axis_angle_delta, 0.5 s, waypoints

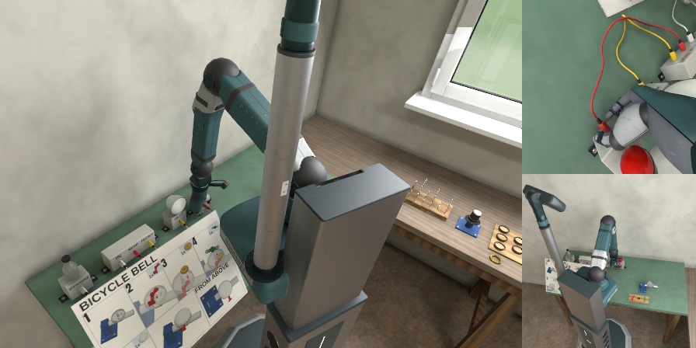R 468 106 35, 42 -48 -77, -30 73 -62, 17, tips 15 24 124, 15 69 125, 6 43 69. Camera -432 452 953, 66 -43 -61, -49 -87 9

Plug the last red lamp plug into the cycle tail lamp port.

position: -0.3 0.3 0.6; rotation: 0.00 -0.01 1.00 0.7; gripper: 1.8; thumb: 0.0 0.0 0.0; index: 0.0 0.0 0.0; middle: 0.0 0.0 0.5
